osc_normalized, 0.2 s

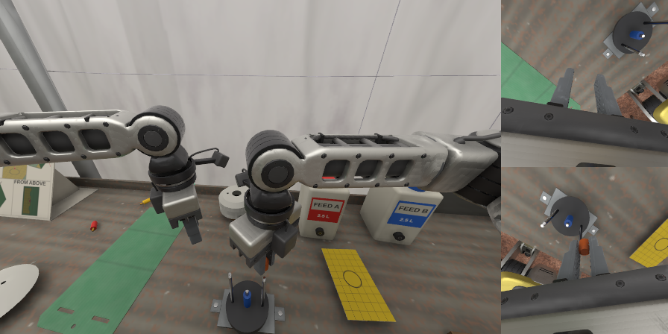R 316 -8 160, 1 0 -100, 71 -70 1, 15. L 362 136 182, 3 -6 -100, -89 -46 0, 32. Base. Camera 131 6 459, 87 5 -48, 6 -100 0

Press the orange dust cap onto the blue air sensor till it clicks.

[-0.053, 0.131, -0.109, -0.015, 0.011, -0.054, 1.00, 0.071, 0.138, 0.005, -0.017, -0.010, 0.049, 0.43, 0.000, 0.000, 0.000]
